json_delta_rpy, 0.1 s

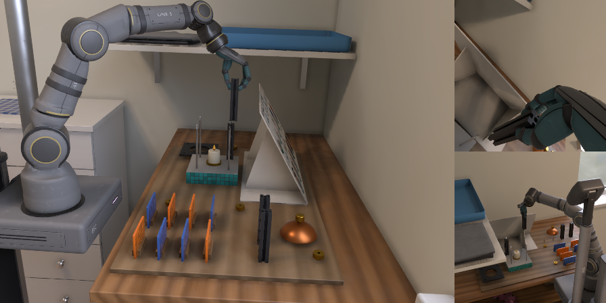R 493 270 1122, 0 0 -100, 100 2 0, 16, tips 13 25 104, 20 53 105, 6 53 104. Base. Camera 544 -898 1344, -5 94 -34, 100 7 3

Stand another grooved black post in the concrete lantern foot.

{"arm": {"position": {"x": -1.6, "y": 4.9, "z": -7.3}, "grip": 0.01}}
